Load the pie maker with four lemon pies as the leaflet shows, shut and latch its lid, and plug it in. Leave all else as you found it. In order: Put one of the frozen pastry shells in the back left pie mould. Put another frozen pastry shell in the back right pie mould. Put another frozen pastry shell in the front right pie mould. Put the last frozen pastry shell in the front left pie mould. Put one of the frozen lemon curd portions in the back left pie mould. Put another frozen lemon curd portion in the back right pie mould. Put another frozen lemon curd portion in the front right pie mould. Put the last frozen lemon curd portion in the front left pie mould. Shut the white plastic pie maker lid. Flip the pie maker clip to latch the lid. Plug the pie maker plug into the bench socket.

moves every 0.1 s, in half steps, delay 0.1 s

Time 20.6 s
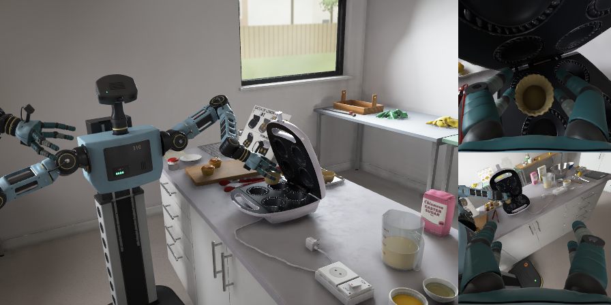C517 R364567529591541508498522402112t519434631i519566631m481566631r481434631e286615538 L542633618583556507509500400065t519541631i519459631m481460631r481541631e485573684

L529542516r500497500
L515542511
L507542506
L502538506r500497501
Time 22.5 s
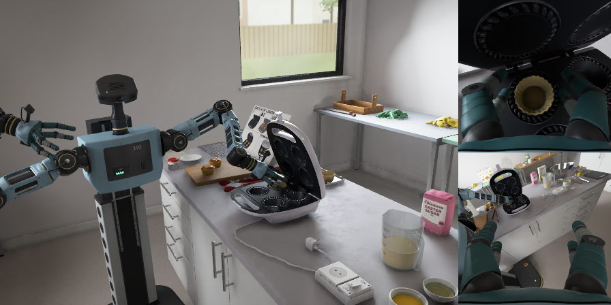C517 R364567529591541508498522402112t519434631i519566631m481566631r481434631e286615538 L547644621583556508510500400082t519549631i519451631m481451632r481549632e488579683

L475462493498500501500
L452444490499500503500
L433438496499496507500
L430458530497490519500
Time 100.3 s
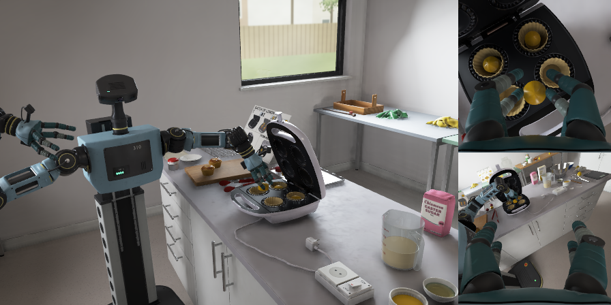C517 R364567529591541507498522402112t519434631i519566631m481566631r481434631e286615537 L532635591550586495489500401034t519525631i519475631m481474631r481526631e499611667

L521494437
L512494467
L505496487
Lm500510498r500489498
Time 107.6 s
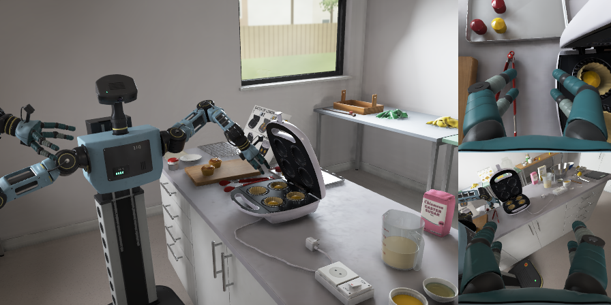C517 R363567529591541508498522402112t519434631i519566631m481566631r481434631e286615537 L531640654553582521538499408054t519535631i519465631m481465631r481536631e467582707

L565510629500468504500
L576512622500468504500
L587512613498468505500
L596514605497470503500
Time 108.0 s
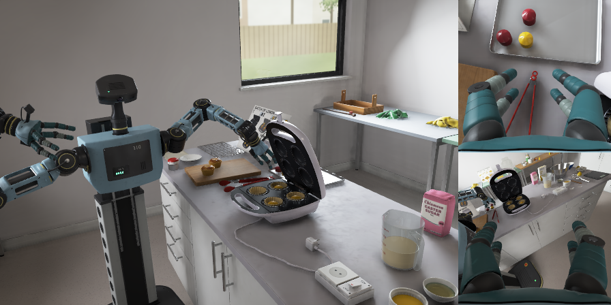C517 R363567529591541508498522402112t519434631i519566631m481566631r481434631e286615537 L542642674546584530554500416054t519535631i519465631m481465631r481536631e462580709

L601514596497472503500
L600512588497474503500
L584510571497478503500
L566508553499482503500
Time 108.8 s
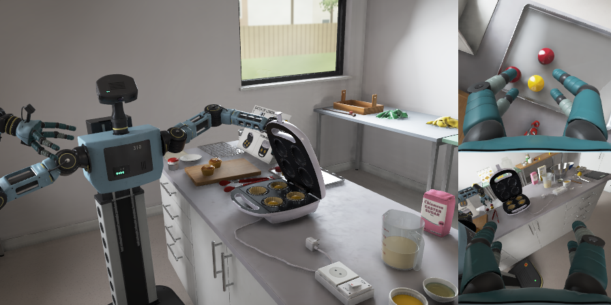C517 R364567529591541508498522402112t519434631i519566631m481566631r481434631e286615537 L564645695534587536572501430054t519535631i519465631m481465631r481536631e475587703

L499498498
hold
L502506499
L503522501499500498500
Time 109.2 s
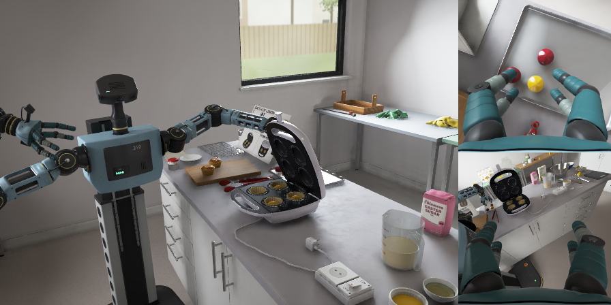C517 R364567529591541508498522402112t519434631i519566631m481566631r481434631e286615537 L565645695535587536572501430054t519535631i519465631m481465631r481536631e475587703

L506536504
L508546503
L509548505
L508546508
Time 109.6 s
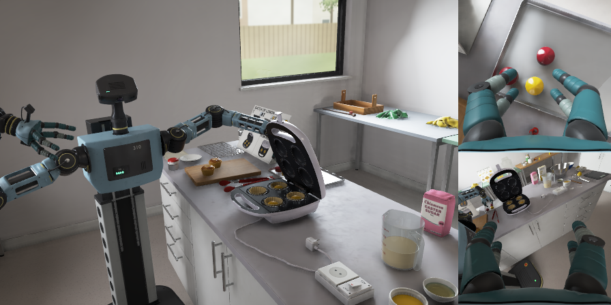C517 R364567529591541508498522402112t519434631i519566631m481566631r481434631e286615537 L566651696535587536572500430054t519535631i519465631m481465631r481536631e476588702

L508542508
L505538507
L503530507
L502518504
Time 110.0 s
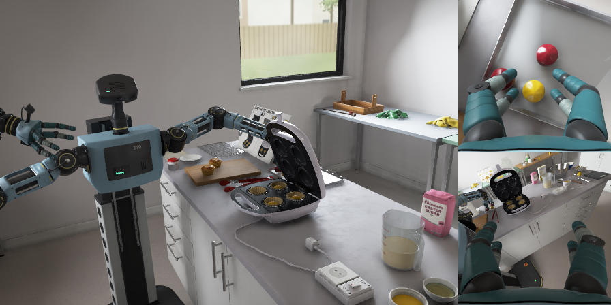C517 R364567529591541508498522402112t519434631i519566631m481566631r481434631e286615537 L567658697535586536572500430054t519535631i519465631m481465631r481536631e478590701

hold
hold
hold
L498498501500498500500t500495500i500505500m500505500r500495500
Lm500510500r500490500
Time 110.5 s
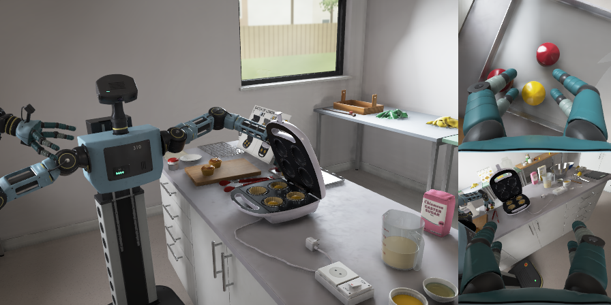C517 R364567529591541508498522402112t519434631i519566631m481566631r481434631e286615537 L568660697535586536572500430053t519535631i519465631m481465632r481535631e479590701

Lt500495500i500505500m500505500r500495500
Lt500495500i500505500m500506500r500495500
Lt500495500i500505500r500496500
Lt500498499i500503499m500504499r500497499
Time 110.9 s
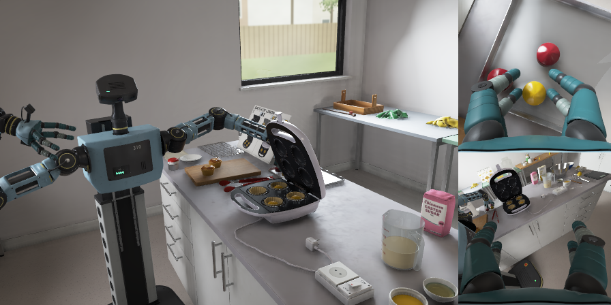C517 R364567529591541508498522402112t519434631i519566631m481566631r481434631e286615537 L568660697535586536572500431041t519528631i519471631m481472632r481528631e479590700

Lt500496498i500507498m500509497r500492498
Lt500493498i500511497m500514496r500487497
Li500511497m500514496r500486496
Lt500495499i500508498
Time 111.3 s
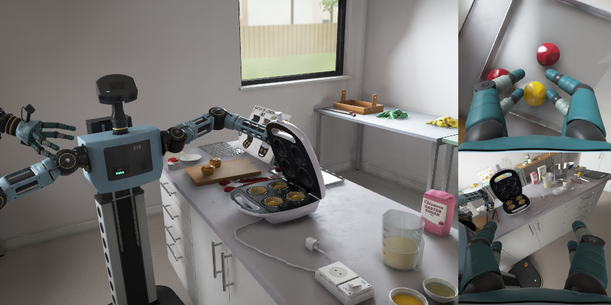C517 R364567529591541508498522402112t519434631i519566631m481566631r481434631e286615537 L568660697535586536572500431026t519522629i519480629m481475631r481527631e479590700

L496496502t500504501i500494502m500500501r500498500
L496482502t500505502i500491503
L494460502t500505502
L490430498498500501500r500497500
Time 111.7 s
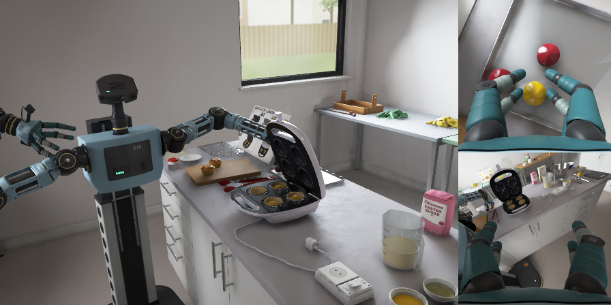C517 R364567529591541508498522402112t519434631i519566631m481566631r481434631e286615537 L567658697535586536572500431030t519524631i519477630m481473632r481527631e479590701

L485408489498502501500m500503499
L460402473498508501500m500504499e463476525
L437412453500516500500r500496500
L413434437499522498500m500505499
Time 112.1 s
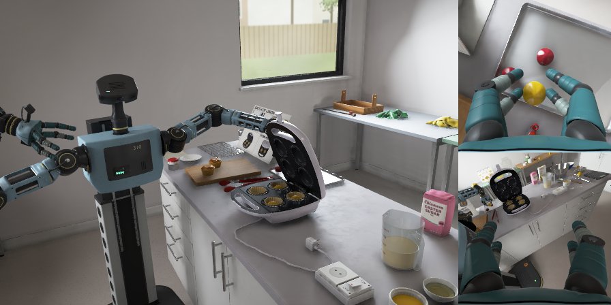C517 R364567529591541508498522402112t519434631i519566631m481566631r481434631e286615537 L564645694535587535570500429034t519525631i519475631m481473632r481527631e475587703

L396458424500528500500
L390476414500530500500r500495499
L391486407501532502500m500505499e445484523
L399490399501534502500m500506498e458492518
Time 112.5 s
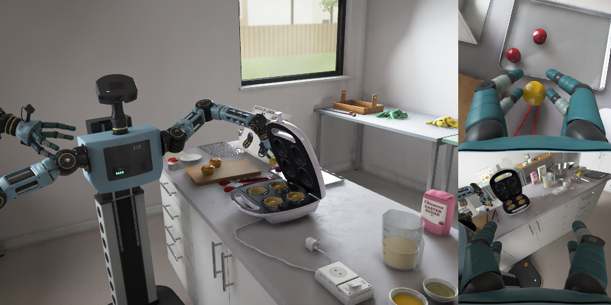C517 R364567529591541508498522402112t519434631i519566631m481566631r481434631e286615537 L548638682542586530559499419034t519525631i519475631m481473632r481527632e464581708

L405490393499534503500r500495499e474498511
L415492386499534503500r500494499e493502505
L422492381498532501500m500506499
L432494375499532503500r500494498
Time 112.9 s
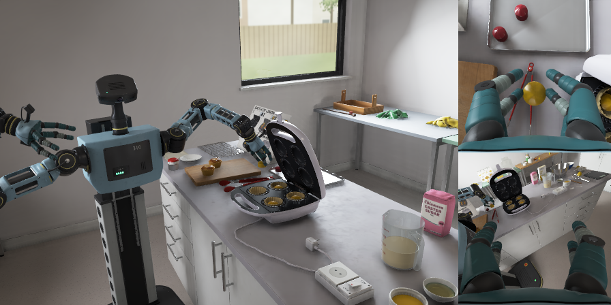C517 R364567529591541507498521402112t519434631i519566631m481566631r481434631e286615537 L534636665546586522543500410034t519525631i519475631m481474631r481527632e459580711

L441492371498532501500m500507499
L452494366499532503500r500493498
L462494364499532503500
L471496360499532503500
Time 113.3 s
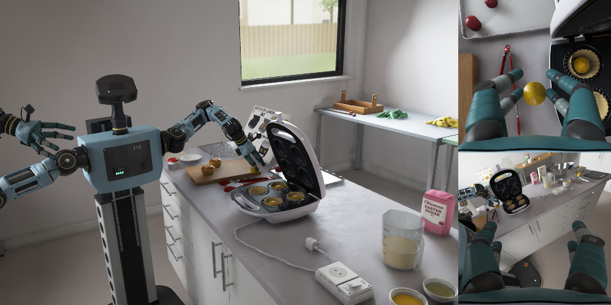C517 R363567529591541507498522402112t519434631i519566631m481566631r481434631e286615537 L525635644549586514527500404034t519525631i519475631m481474631r481526631e466582707

L480496361498532501500m500508498
L490496363498530501500r500492498
L495496370498526501500
L500496392498522501500
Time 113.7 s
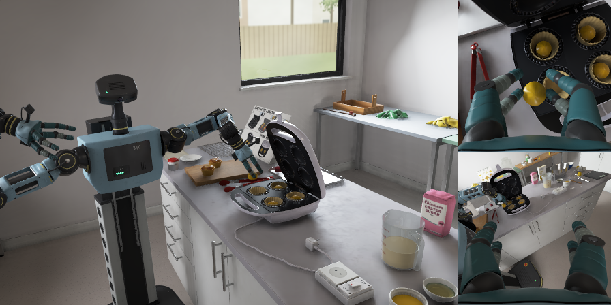C517 R364567529591541507498522402112t519434631i519566631m481566631r481434631e286615537 L522634621550586505510501400034t519525631i519475631m481474631r481526631e483591696

L499498416498516501500
L500498448m500509498
L498498475497506499500r500491498
hold
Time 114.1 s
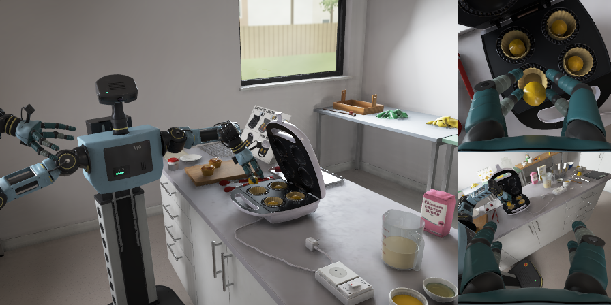C517 R364567528591541507498522402112t519434631i519566631m481566631r481434631e286615537 L522634608550587501501500400034t519525631i519475631m481474631r481526631e494604682

hold
hold
hold
L509510507m500510498r500490498
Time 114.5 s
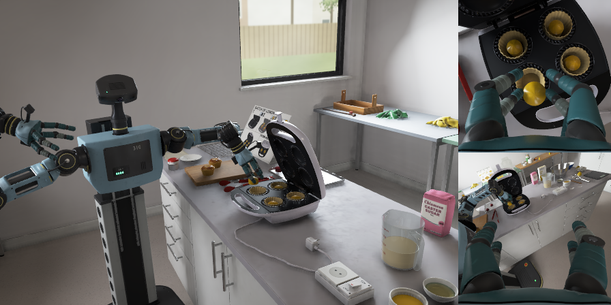C517 R364567529591541508498522402112t519434631i519566631m481566631r481434631e286615537 L522634607550587499500499400034t519525631i519475631m481474631r481526631e494604681

L518520512502500499500
L524532516
L521538515
L516538513
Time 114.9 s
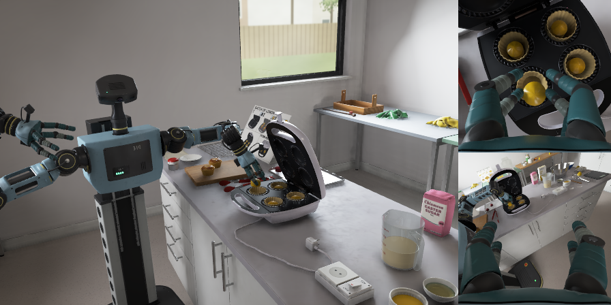C517 R364567529591541508498522402112t519434631i519566631m481566631r481434631e286615537 L525637608550586500500500400034t519525631i519475631m481474631r481526631e493603683

L508536508m500511498
L504534505r500489498
L501530502
L499520503
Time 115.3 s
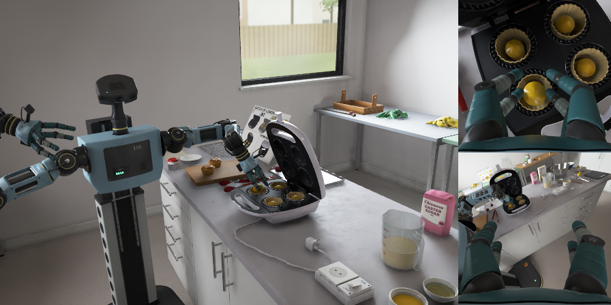C517 R364567529591541508498522402112t519434631i519566631m481566631r481434631e286615537 L527643609550586500500500400034t519525631i519475631m481474631r481526631e492602685

hold
Lr500489497
L498500501
Lr500488497
Lm500512497
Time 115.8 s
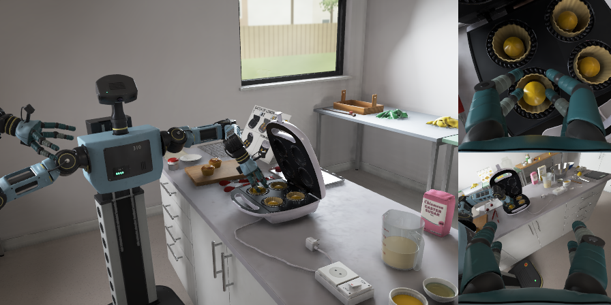C517 R364567529591541508498522402112t519434631i519566631m481566631r481434631e286615537 L527645609550586500500500400034t519525631i519475631m481474632r481526631e492602685

Lt500510500i500490500m500501498r500499498
Lm500499498r500501498
Lm500498499r500502499
Lm500497500r500503500
Lm500496500r500504500
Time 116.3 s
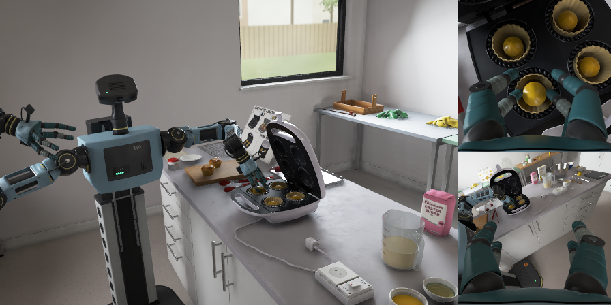C517 R364567529591541508498522402112t519434631i519566631m481566631r481434631e286615537 L527645609550586500500500400051t519534631i519467631m481472630r481528630e492602685

Lm500494501r500506501
Lm500494501r500506501
Lm500494501r500507501
Lm500493501r500508501
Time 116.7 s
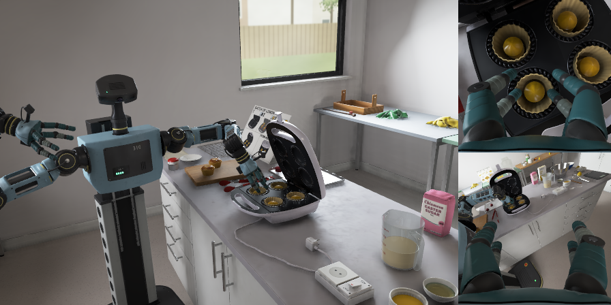C517 R364567529591541508498522402112t519434631i519566631m481566631r481434631e286615537 L527645609550586500500500400053t519535631i519465631m481470631r481530630e492602685

Lm500492501r500508501
Lm500491501r500509501
Lm500490501r500510501
Lm500490500r500511501
Lm500490500r500512500
Lr500505500
Lm500492500r500498500
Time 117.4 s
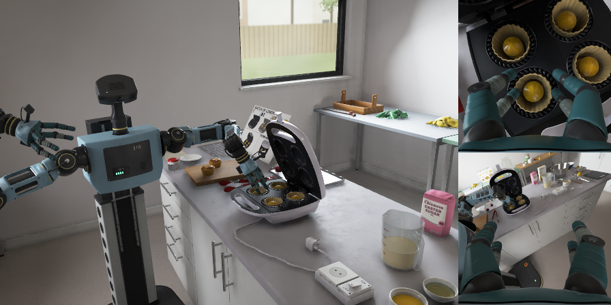C517 R363567528591541508498522402112t519434631i519566631m481566631r481434631e286615537 L527645609550586500500500400053t519535631i519465631m481466631r481539631e492602685

R500496504 L500498504r500495500
R500486504e497486503 L500488504e500486500
R500468504e497468503 L500470504e500470500
R499450503e496450502 L500452504m500501500e500454500
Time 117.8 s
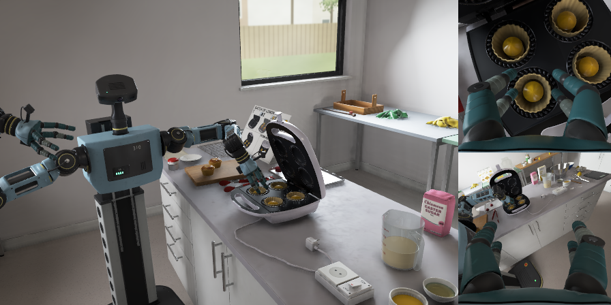C517 R364567529591541508498522402112t519434631i519566631m481566631r481434631e286614538 L527645609550586500500500400053t519535631i519465631m481462631r481537631e492602685

R497436503e496434502 L499436503m500505500r500499500e500448500
R498434501e496432502 L499434503e502446499
R498438501e498438501 L498436501e501446497
R499442503e500442500 L499440503e501446497
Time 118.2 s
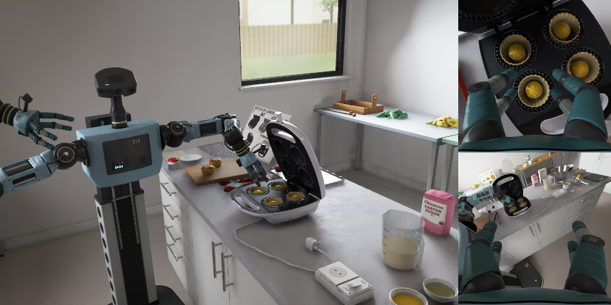C517 R364558529591541508498522402112t519434631i519566631m481566631r481434631e285605538 L527636609550586500500500400053t519535631i519465631m481463631r481536631e492594685

R499446503e500446500 L498446501e502446499
R499444503e500446500 L499444503e500446500
R499448503e500450500 L499448503e500446500
R499450503e502452499 L499450503e500448500
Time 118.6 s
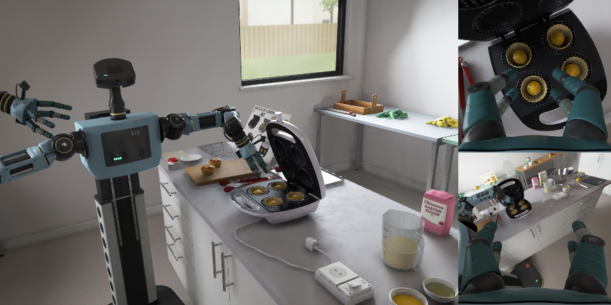C517 R364549529591541508498522402112t519434631i519566631m481566631r481434631e285596538 L527627609550586500500500400053t519535631i519465631m481464631r481536631e492585685

R499458503e504462498 L498458501e500448500
R498472501e506476498 L498472501e500462500
hold
hold
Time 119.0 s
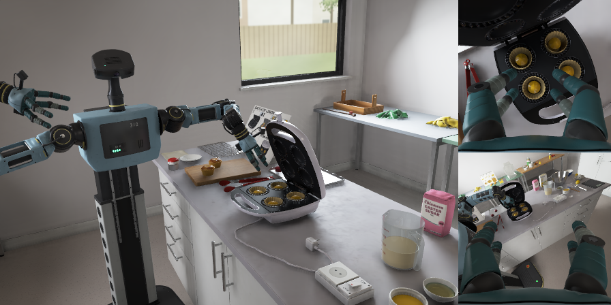C517 R364542529591541507498521402112t519434631i519566631m481566631r481434631e286589538 L527620609550586500500500400053t519535631i519465631m481464631r481536631e492577685

hold
hold
hold
B501498502
B504495506
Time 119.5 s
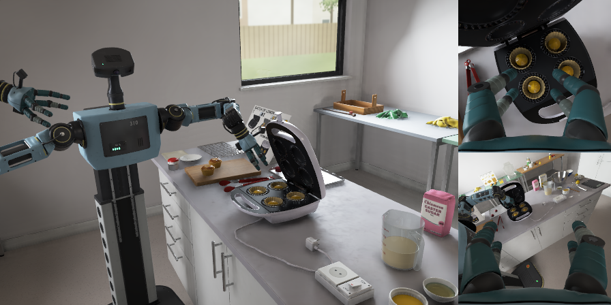C517 R364541529591541508498522402112t519434631i519566631m481566631r481434631e286589538 L527619609550586500500500400053t519535631i519465631m481464631r481536631e492576685

B508490512
L499498498 B511486517
B515481523
B518477528
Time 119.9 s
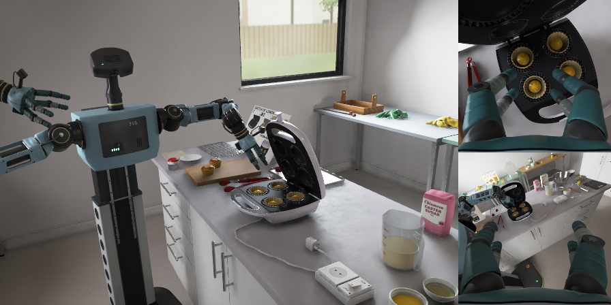C517 R366541524591541510501521402112t519434631i519566631m481566631r481434631e288588530 L526619610550587502503500400053t519535631i519465631m481464631r481536631e489576684

B522473533
B525470537
B528466542
L499500498 B531462546
